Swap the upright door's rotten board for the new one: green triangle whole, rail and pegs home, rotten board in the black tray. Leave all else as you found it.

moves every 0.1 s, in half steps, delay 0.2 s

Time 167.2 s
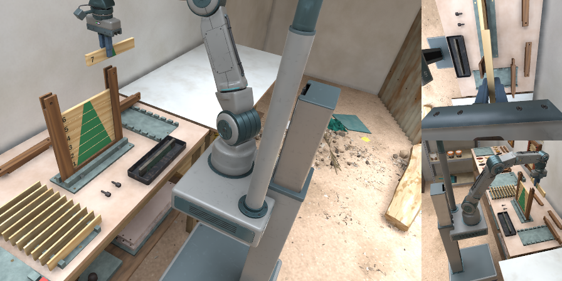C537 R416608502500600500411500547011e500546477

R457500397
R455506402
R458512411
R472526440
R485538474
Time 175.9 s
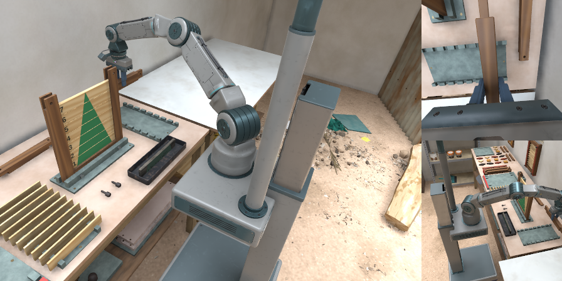C537 R415659562500600500411500546026e487580513

R535392484
R533392480
R529394469
R526396457
R519408441
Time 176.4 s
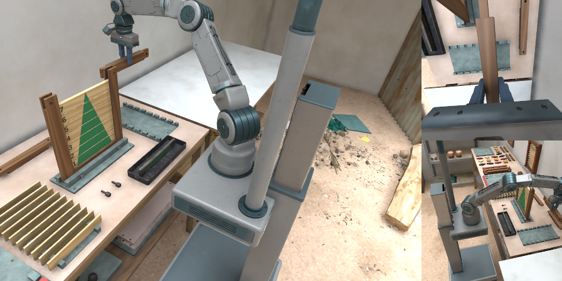C537 R423633557500600500411500546026e494567507

R510420423
R497440406
R488458395
R482476391
R477486389
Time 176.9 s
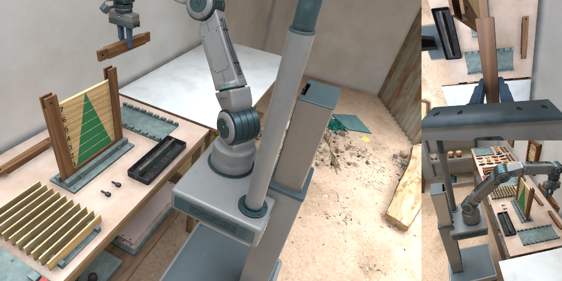C537 R426611540500600500411500546026e501554494

R475492389
R473494388
R471496389
R469496390e493492471
R464496392
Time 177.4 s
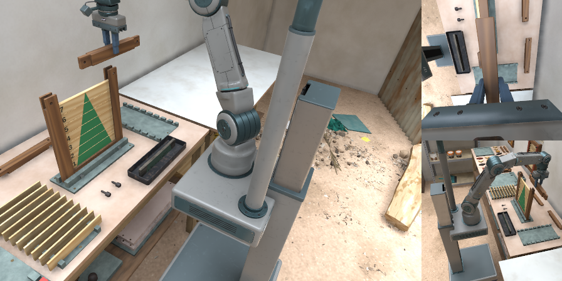C537 R420607511500600500411500546026e502547481

R459498396
R454504400
R456512410
R470526441
R487538473
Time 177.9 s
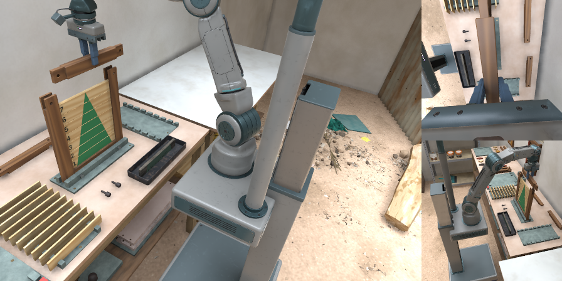C537 R408607481500600500411500546026e494547473

R498534494
R500522500
R500510500
hold
hold
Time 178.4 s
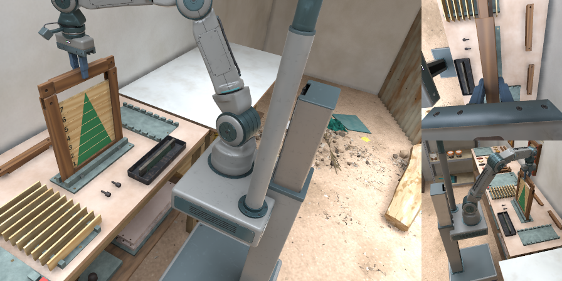C537 R405615475500600500411500546026e492548473

hold
R502516499
R502532499
R500538500
R500532500
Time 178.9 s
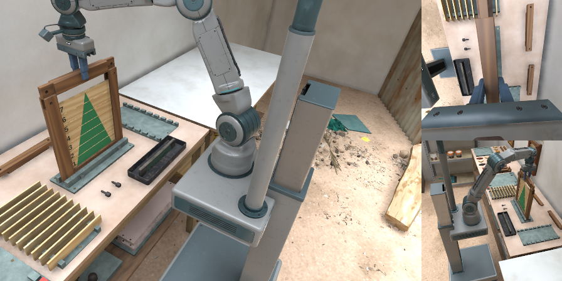C537 R405616475500600500411500546026e492548473

R500524500
R500518500
R500510500
hold
hold
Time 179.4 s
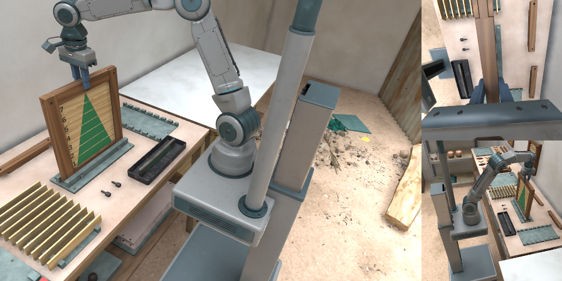C537 R405624475500600499411500546026e491549474

R500500500
R500500500500500500519
hold
hold
hold
R500494500
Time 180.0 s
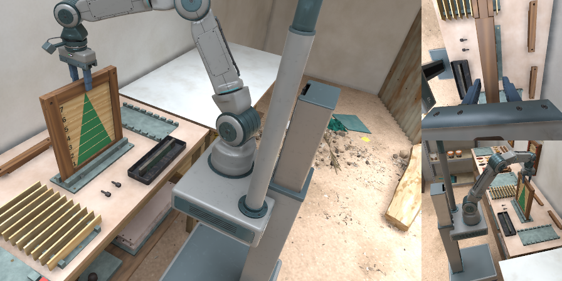C537 R405624475500600499411500546045e491549474

R500464500
R504434499500502500492
R515430490502506499500
R529446480502514499500
R549472466500526500500
R566494454500534500500
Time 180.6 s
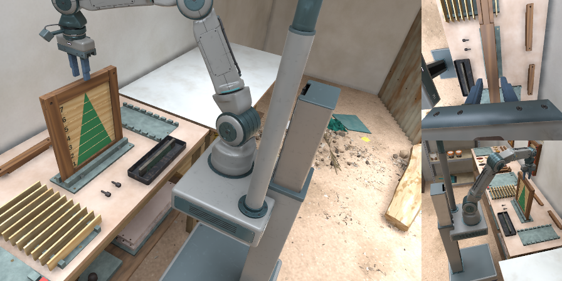C537 R407612473500600500413500549037e495546470

R569512451500538500500
R561526452500538500500
R548542459499538498500
R542556464499538498500
R531570470500540500500
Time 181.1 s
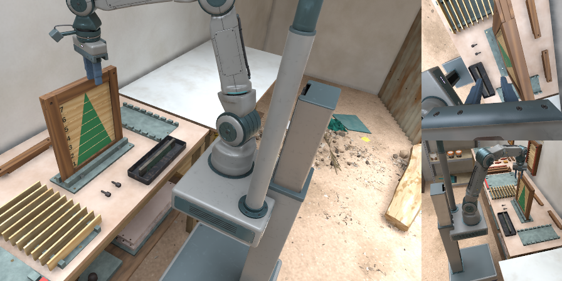C537 R421613463500600500430499571037e508540461

R525578471500540500500
R521582472500538500500
R520586475500538500500
R520586475498538501500
R520586475498538501500
